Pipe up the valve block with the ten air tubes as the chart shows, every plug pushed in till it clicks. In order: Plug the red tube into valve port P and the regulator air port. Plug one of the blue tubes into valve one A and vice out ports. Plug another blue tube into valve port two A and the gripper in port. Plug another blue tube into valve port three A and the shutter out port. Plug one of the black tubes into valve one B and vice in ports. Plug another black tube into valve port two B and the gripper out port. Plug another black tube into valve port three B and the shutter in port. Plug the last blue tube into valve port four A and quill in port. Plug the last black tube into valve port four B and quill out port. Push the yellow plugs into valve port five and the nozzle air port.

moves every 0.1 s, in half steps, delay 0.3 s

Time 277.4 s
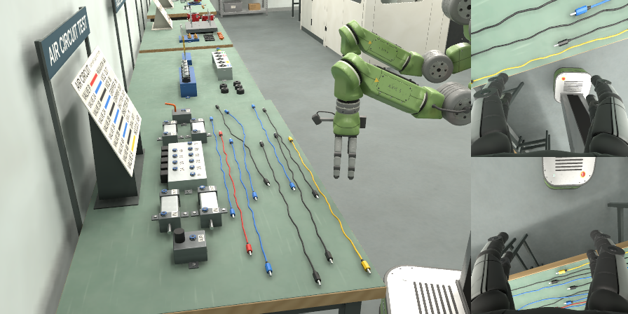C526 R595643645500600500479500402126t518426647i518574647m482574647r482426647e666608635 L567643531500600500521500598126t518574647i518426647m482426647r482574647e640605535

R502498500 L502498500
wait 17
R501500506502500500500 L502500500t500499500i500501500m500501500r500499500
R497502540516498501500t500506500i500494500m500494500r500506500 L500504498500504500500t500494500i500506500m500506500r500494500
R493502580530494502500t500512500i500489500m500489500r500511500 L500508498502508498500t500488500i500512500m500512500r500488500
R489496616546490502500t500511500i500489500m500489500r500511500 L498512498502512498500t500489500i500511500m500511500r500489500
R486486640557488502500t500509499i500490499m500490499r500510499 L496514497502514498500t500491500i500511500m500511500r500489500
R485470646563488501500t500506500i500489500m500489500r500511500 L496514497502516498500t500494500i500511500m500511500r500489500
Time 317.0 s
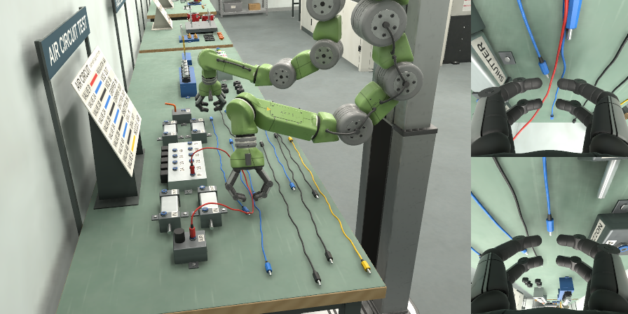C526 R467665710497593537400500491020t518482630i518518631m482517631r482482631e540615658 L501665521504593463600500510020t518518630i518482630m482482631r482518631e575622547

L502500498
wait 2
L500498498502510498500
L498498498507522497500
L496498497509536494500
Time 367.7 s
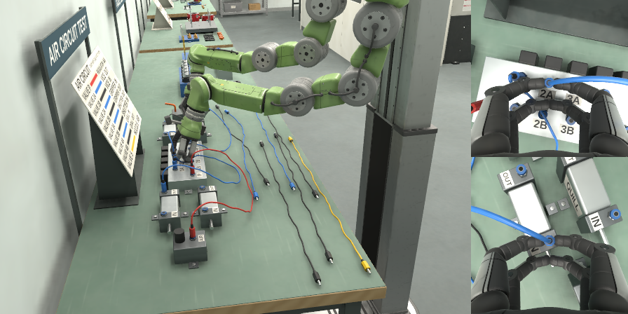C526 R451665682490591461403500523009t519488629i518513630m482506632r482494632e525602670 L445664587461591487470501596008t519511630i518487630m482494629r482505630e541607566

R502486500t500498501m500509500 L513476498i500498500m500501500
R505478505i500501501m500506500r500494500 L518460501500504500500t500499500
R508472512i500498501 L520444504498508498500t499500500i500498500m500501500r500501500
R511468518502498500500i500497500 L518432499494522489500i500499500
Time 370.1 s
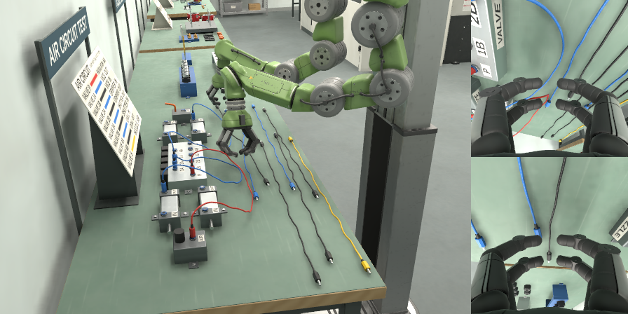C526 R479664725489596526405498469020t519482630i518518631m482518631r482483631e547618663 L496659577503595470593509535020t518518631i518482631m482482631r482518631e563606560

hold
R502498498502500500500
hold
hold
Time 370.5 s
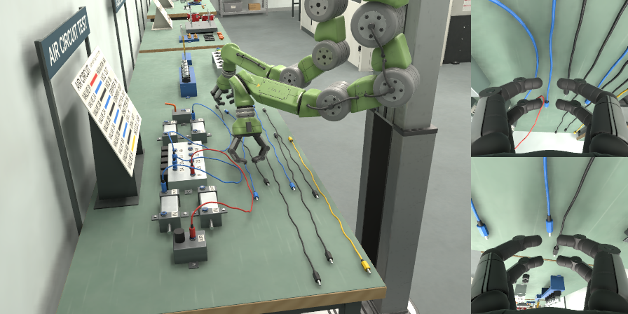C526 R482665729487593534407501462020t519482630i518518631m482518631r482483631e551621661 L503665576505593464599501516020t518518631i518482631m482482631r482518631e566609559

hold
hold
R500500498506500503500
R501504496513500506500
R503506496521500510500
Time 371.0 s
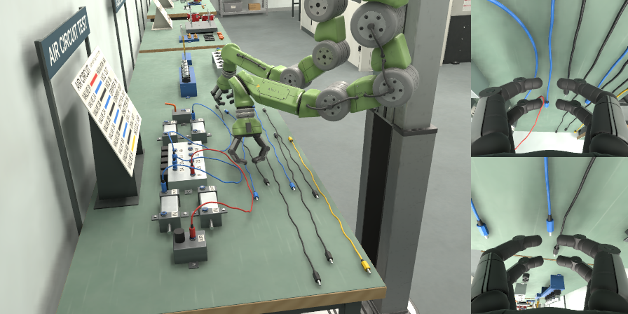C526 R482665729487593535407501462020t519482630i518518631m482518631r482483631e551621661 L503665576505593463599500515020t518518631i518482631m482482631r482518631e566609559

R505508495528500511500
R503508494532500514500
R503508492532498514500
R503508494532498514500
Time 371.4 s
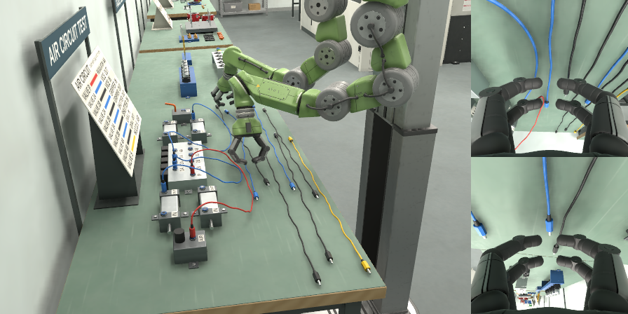C526 R482666729483589543407500462020t519482630i518518631m482518631r482483631e554623658 L503665576505593463599500515020t518518631i518482631m482482631r482518631e566609559

R503508494534500514500
R503512494532500514500e524508482 Le500514500
R505516493530498512500
R505518495521498510500
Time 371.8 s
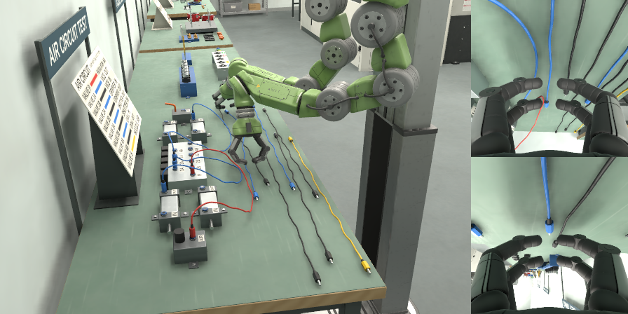C526 R482667729474575561408500462020t519482630i518518631m482518631r482483631e563628650 L503665576505593463599500515020t518518631i518482631m482482631r482518631e566609559

R503520496t500503501i500497500m500497500r500503500
R500516498t500505501i500495500m500495500r500505500
R502510498502500500500t500505500i500495500m500495500r500505500
R502504498t500504500i500495500m500495500r500505500
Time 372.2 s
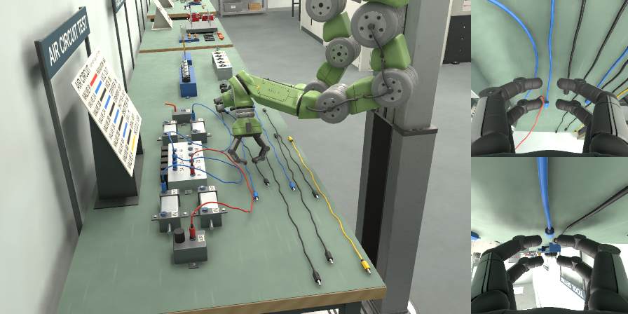C526 R482670729468559575408500461020t519482630i518518631m482518631r482483631e570630646 L503665576505593463599500515020t518518631i518482631m482482631r482518631e566611559

Rt500503500i500495500m500495500r500505500
Rt500498500i500499500m500495500r500505500
Rm500495500r500505500
Rm500495500r500505500
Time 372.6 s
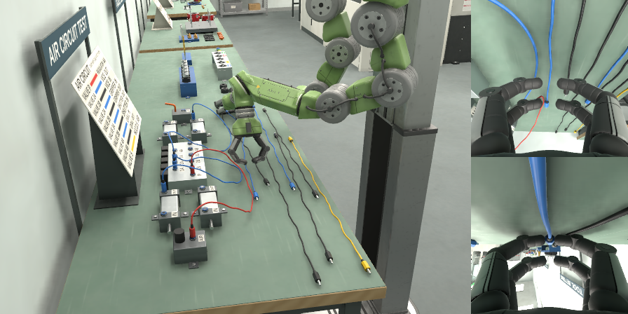C526 R482673728468557575408500461011t519487631i518515631m482513631r482488631e570630646 L503665576505593463599500515020t518518631i518482631m482482631r482518631e566610559

Rm500495500r500505500
Rm500494499r500506499
Rm500494499r500506499
Rt500505498i500494497m500493495r500507495
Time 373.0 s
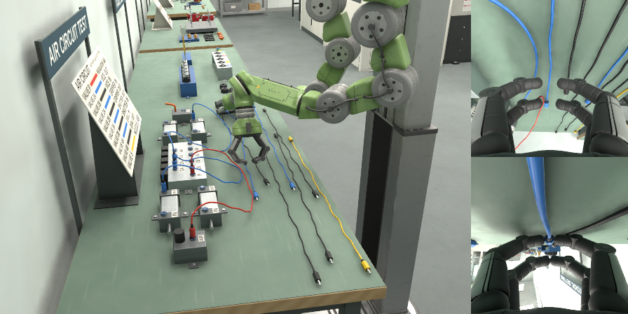C526 R482673728468557575408499461012t519486631i518514631m482507631r482493631e570630646 L503665576505593463599500515020t518518631i518482631m482482631r482518631e566611559

Rt500512494i500483490m500482487r500518487
R504494499t500518488i500474481m500474477r500526477
R504486499t500518488i500472480m500472475r500528475
R504480499
R503478496m500473477
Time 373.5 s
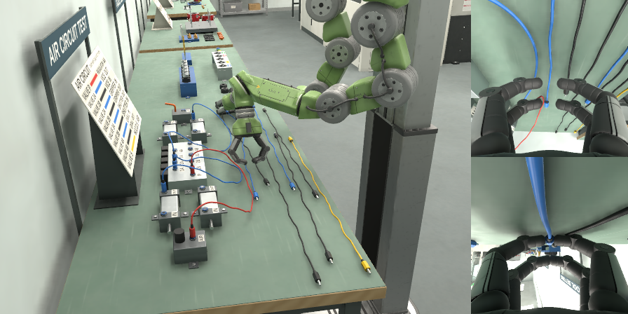C526 R482673728468557575408499461008t519489630i518513630m482506632r482495632e570630646 L503665576505593463599500515020t518518631i518482631m482482631r482518631e566611559

R503484496
R502490498
hold
hold
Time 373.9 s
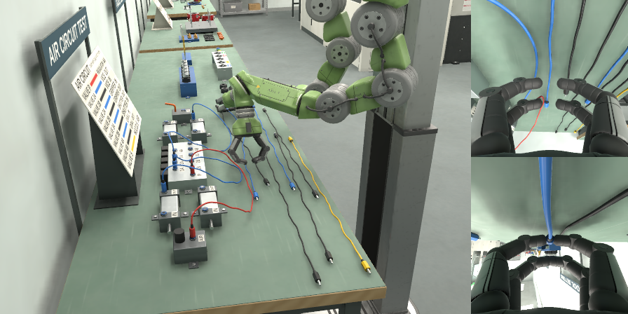C526 R482670728468558575408500461007t519489630i518513631m482505631r482496631e571630645 L503665576505593463599500515020t518518631i518482631m482482631r482518631e566610559

hold
R502496498
R502496500
R501496506
R499496514
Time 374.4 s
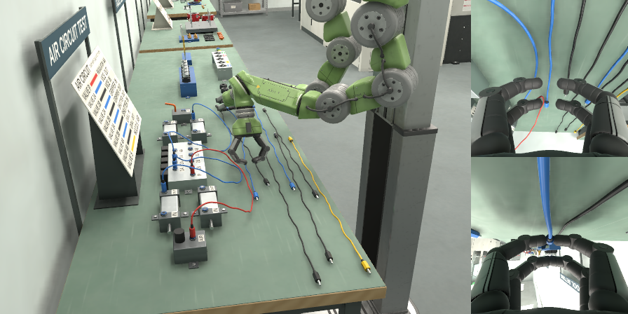C526 R482669728468558575408500461007t519489630i518513631m482505631r482496631e571630645 L503665576505593463599500515020t518518631i518482631m482482631r482518631e566610559

R498496530500502500500
R496496544500506500500
R497498550500506500500
R496498552500506500500
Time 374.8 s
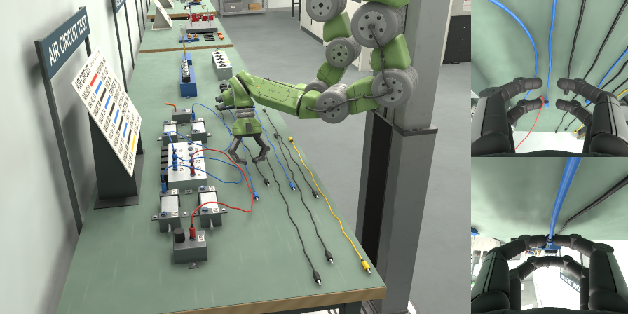C526 R482668731468557575408500461007t519489630i518513631m482505631r482496631e570630646 L503665576505593463599500515020t518518631i518482631m482482631r482518631e566610559

R496498554500506500500
R496496552500506500500 L500498498
R498496553500506500500
R496498552500506500500 L500500498
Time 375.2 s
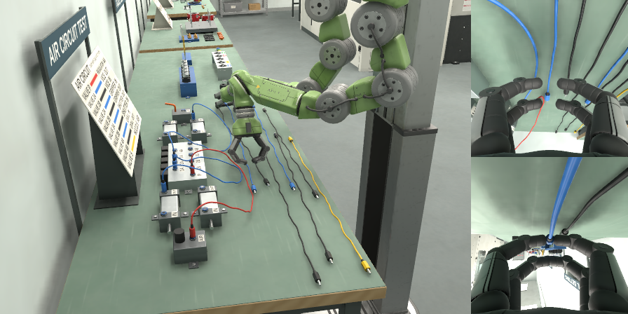C526 R481668742472558577406500466007t519489630i518513631m482505631r482496631e564629650 L503665576505593463599500515020t518518631i518482631m482482631r482518631e566611559

R496498552500506500500
R496496554500506500500
R496496552500506500500 L502498498500502500500
R497496548
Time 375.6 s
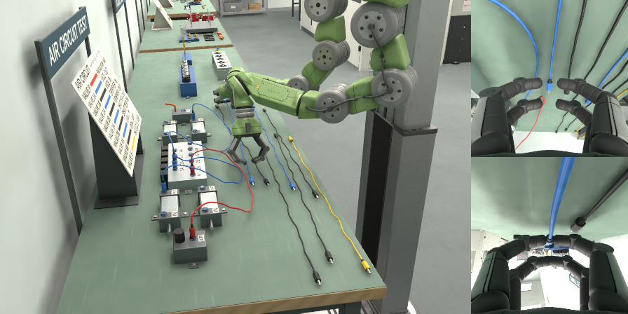C526 R479668754475558578405500470007t519489630i518513631m482505631r482496631e557628657 L503665576505593463599500515020t518518631i518482631m482482631r482518631e566611559

R500498522502502500500
R503496496 L500500498
R503498482 L500500498
R503496484
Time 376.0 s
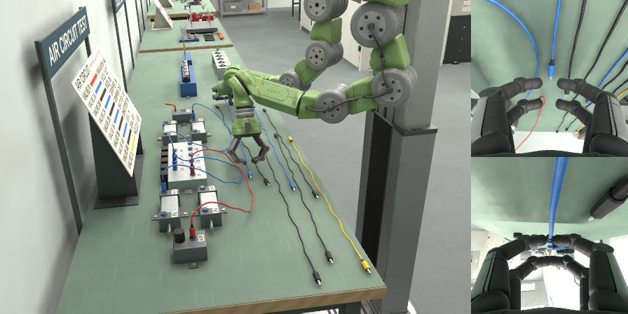C526 R478668765478558579404500473007t519489630i518513631m482505631r482496631e550626664 L503665576505593463599500514020t518518631i518482631m482482631r482518631e566611559

hold
R503498496
hold
hold
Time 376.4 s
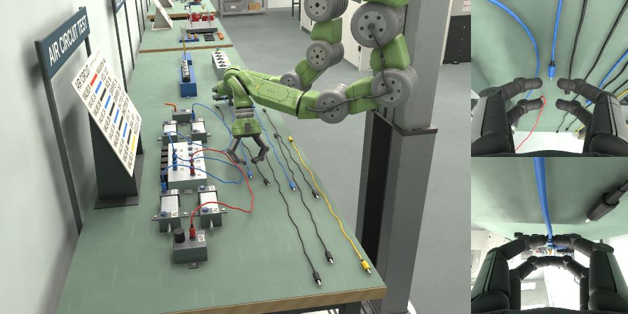C526 R479668763478557579404500473007t519489630i518513631m482505631r482496631e551626663 L503665575505593463599500514020t518518631i518482631m482482631r482518631e566611559

hold
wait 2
L502500498494500499500
L502502498486500497500
L504506499476500496500
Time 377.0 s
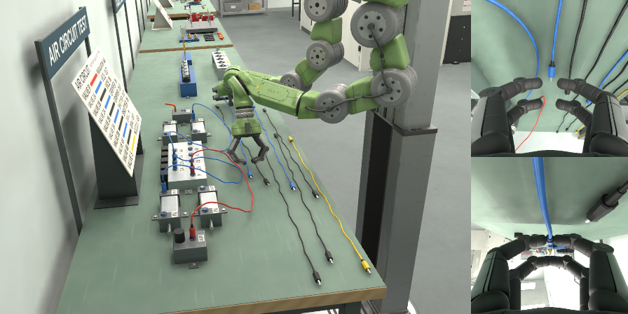C526 R479668763478557579404500473007t519489630i518513631m482505631r482496631e551626663 L503665576505593463599500514020t518518631i518482631m482482631r482518631e566611559

L504508499470500497500
L504508501466502496500
L504508501466502496500
L504508501466502496500
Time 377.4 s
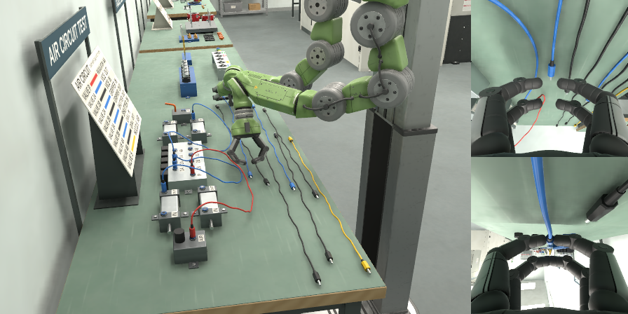C526 R479668763478557579404500473007t519489630i518513631m482505631r482496631e551626663 L503666575507589454599500515020t518518631i518482631m482482631r482518631e563609562

L504510499468502498500
L504512501468502498500
L504514501470502497500
L502516500480502496500
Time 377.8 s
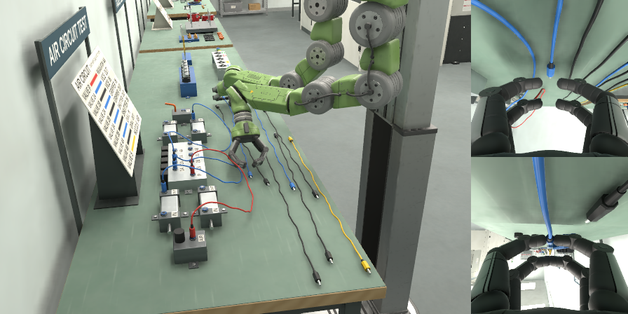C526 R479668763478557579404500473007t519489630i518513631m482505631r482496631e551626663 L503667575509576436599499514020t518518631i518482631m482482631r482518631e557607570

L502520498t500497500i500503500m500503500r500497500
L504516499500500502500t500495500i500505500m500505500r500495500
L505510497t500495500i500505500m500505500r500495500
L502506498t500496500i500505500m500505500r500495500
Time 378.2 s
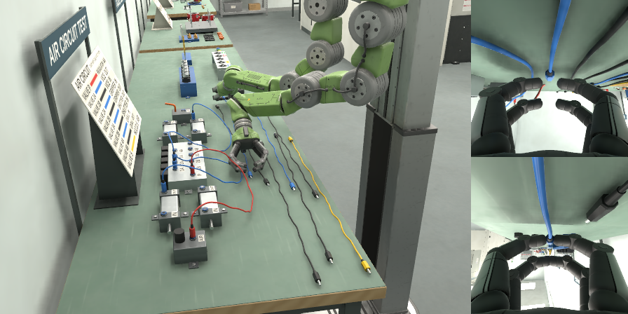C526 R479668763478557579404500473007t519489630i518513631m482505631r482496631e551626663 L503670575511557419599499513020t518518631i518482631m482482631r482518631e551606578

Lt500497500i500505500m500505500r500495500
Lt500499500i500506500m500505500r500495500
Lt500502499i500501499m500505500r500495500
L505504497m500505500r500495500
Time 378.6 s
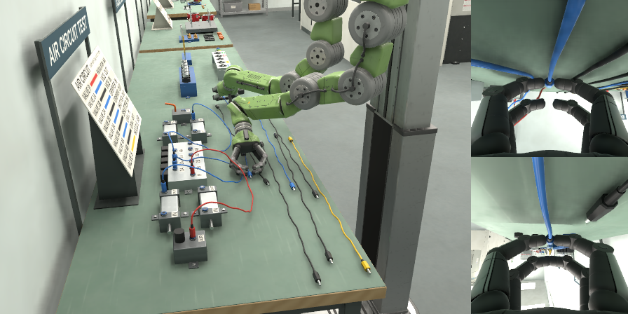C526 R479668763478557579404500473007t519489630i518513631m482505631r482496631e551626663 L503673575510557419599500513012t518513631i518485631m482487631r482513631e551607579

Lm500505500r500495500
Lm500506500r500495500
Lm500506499r500494499
Lt500495498i500506497m500507495r500493495
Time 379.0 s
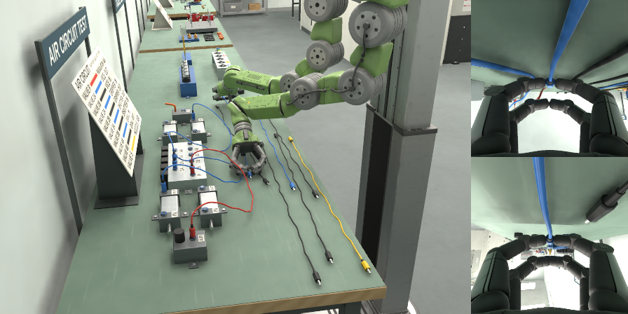C526 R479668763478557579404500473007t519489630i518513631m482505631r482496631e551626663 L503673575510557419599501513012t518514630i518487631m482493631r482507631e551607579

L504500499t500488494i500517490m500518486r500482486
L504494499t500482489i500526482m500526477r500474477
L504486499t500482488i500527480m500528475r500472475
L502482500t500484489i500525482m500526478r500474479
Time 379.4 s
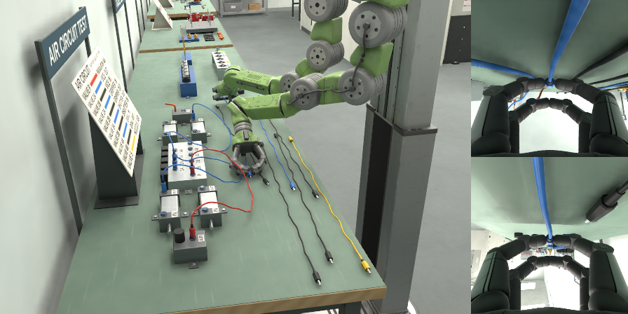C526 R479668763478557579404500473007t519489630i518513631m482505631r482496631e551626663 L503673575510557419599501513012t518514630i518486630m482494633r482506632e551607579

L502480500t500487492i500521487m500521484r500479485
L502484500t500491495i500515492m500516490r500484490
L502490500t500492496i500514493m500515491r500486491
hold
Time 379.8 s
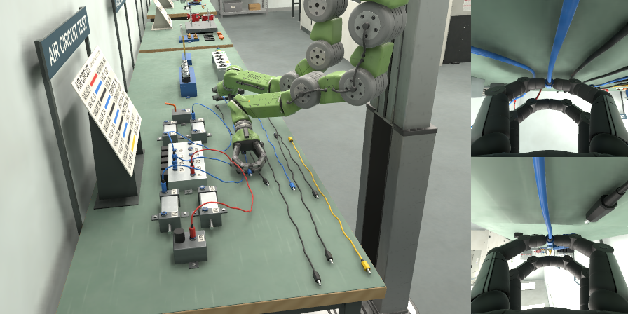C526 R479668763478557579404500473007t519489630i518513631m482505631r482496631e551626663 L504671575510557419599500512008t518511630i518487630m482495631r482505630e551606579

L502498498t500492495i500514492m500515490
hold
hold
R501486492498500500500 L502494498
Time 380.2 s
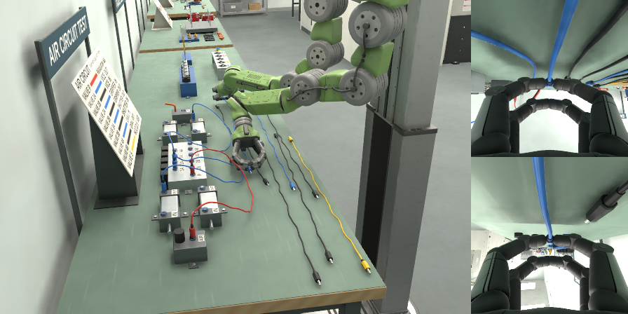C526 R479668763478557579404500473007t519489630i518513631m482505631r482496631e551626663 L504668576510557419599500513008t518511630i518488630m482495631r482505631e551604579

R499472486494502499500 L502490500
R482454466482502499500 L498482502502500500500
R465438445468502496500 L490472498508498501500
R454426430459504492500 L479460490517496505500
R449422423455504490500 L469454482523496506500
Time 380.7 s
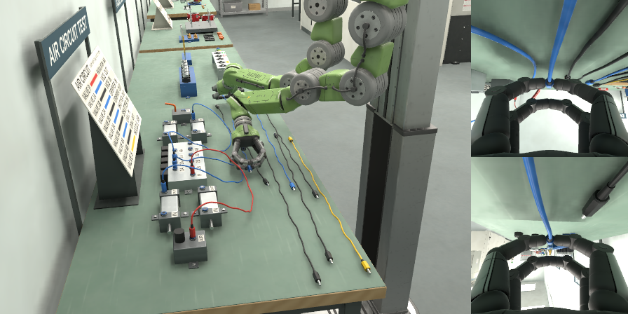C526 R478666762479558579404500474007t519489630i518513631m482505631r482496631e551626663 L503668576510557419599500513008t518511630i518488630m482495631r482505631e551603579

R448422417453504491500 L463450479527494509500
R454430410453504491500 L461448481529494509500
R460442399457502492500e463458515 L463446481529496509500e500474469
R465456390461502491500 L463448479529496509500
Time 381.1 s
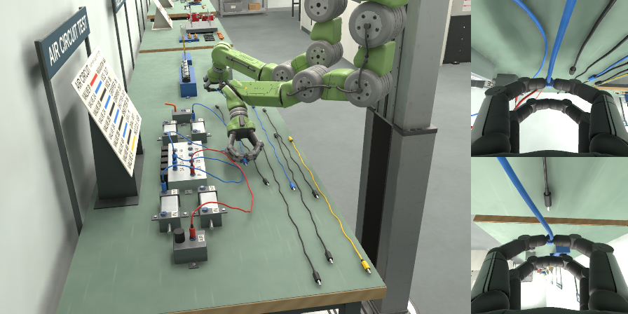C526 R469652747484578560403498476007t519489630i518513631m482505631r482496631e542617666 L499660575510567426599502515008t518511630i518488630m482495631r482505631e552600574

R471470381463502491500 L466454477529494509500
R476480376467504494500 L466458475529494507500
R479486372469504494500 L470462474531494508500
R481488370471502493500 L473466473531494510500
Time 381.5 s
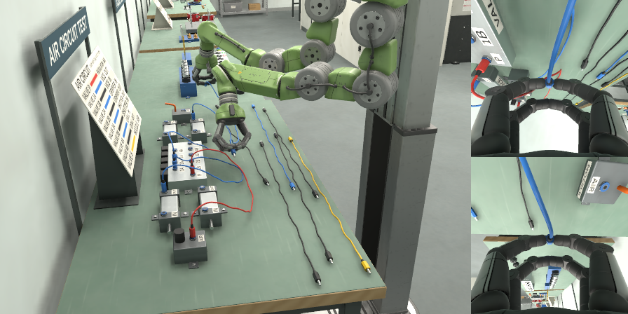C526 R460641725490593534402497479007t519489630i518513631m482505631r482496631e531606668 L490649571507582443598505519008t518511630i518488630m482495631r482505631e552596567

R482490368471502493500 L475472471529494509500
R481492370469502494500e489456473 L480480468529496509500e502512470
R481496372469502494500 L484486467531496510500
R483500373470502495500 L486492465531494510500
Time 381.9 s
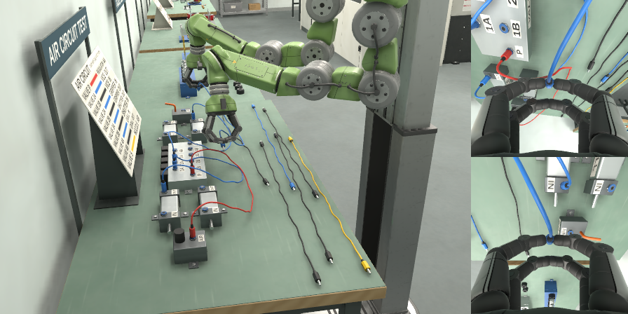C526 R455637698495599514402497482007t519489630i518513631m482505631r482496631e528598662 L483642566504593463597506525008t518511630i518488630m482495631r482505631e552593561

R483504371470502495500 L486494463529494509500
R483508373470502495500 L486496463529494509500
R483512381472504495500 L486502465531494510500
R483516391474504495500 L484506465531496510500
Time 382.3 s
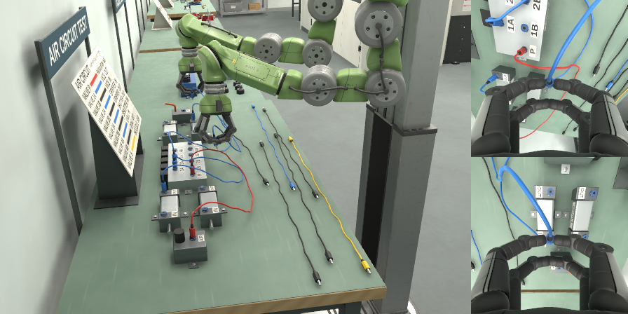C526 R451637670499600493401498483007t519489630i518513631m482505631r482496631e526591656 L478639560498599485595507530008t518511630i518488630m482495631r482505631e553595554

R486520400476502498500 L486510465529496509500
R489522406478502498500 L486512467529494509500
R488522410480502498500 L485516469531494510500
R488520410480502498500e481516480 L487518469531494510500e499508484
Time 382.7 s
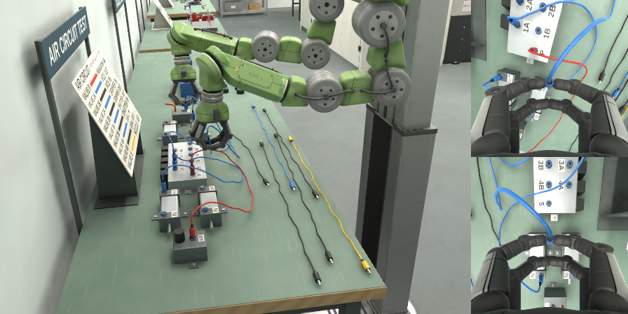C526 R448639644503597474401499486007t519489630i518513631m482505631r482496631e522588651 L474639553491599507593506535008t518511630i518488630m482495631r482505631e555598548

R488522408478502496500 L489524470529494509500
R488522408478502496500 L489526472529494509500
R488522410480502498500 L488524475529496509500
R487522414480502498500 L490522478527496509500
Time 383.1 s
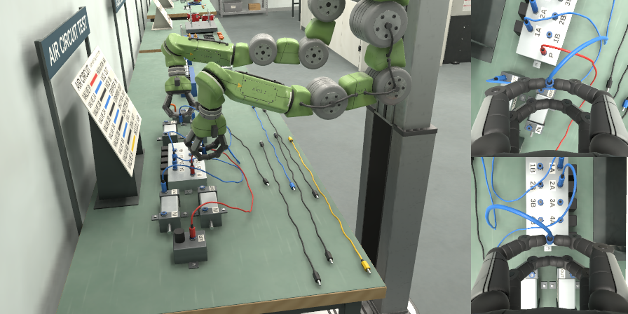C526 R445644626504593462401499486007t519489630i518513631m482505631r482496631e519590646 L471642548485595526592504540008t518511630i518488630m482495631r482505631e555600542

R490516431484502499500 L493516484519496508500
R495510450488502500500 L498510491511498504500
R499504473492502499500 L500504498506498503500
Re492496499 Le496514497
